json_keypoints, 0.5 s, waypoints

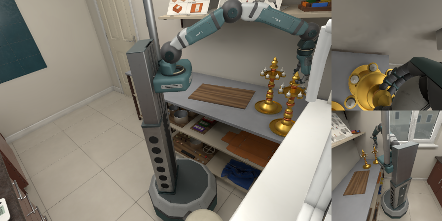R 704 22 351, -14 58 -80, 20 -77 -60, 29, tips 13 26 124, 23 69 125, 5 70 125. Base. Camera 244 -1036 865, -21 82 -53, 98 15 -15
{"arm": {"points": [721.5, -47.7, 447.3, 699.2, 41.0, 365.9, 709.0, 3.5, 336.7], "thumb": [12.8, 26.0, 123.9], "index": [23.2, 68.7, 125.5], "middle": [4.6, 70.5, 125.0]}, "base": [0.0, 0.0, 0.000]}

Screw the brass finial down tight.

{"arm": {"points": [694.2, -51.1, 448.5, 702.8, 34.2, 362.9, 700.1, 8.0, 342.9], "thumb": [21.1, 58.5, 111.6], "index": [20.4, 45.4, 116.7], "middle": [4.5, 56.0, 121.1]}}
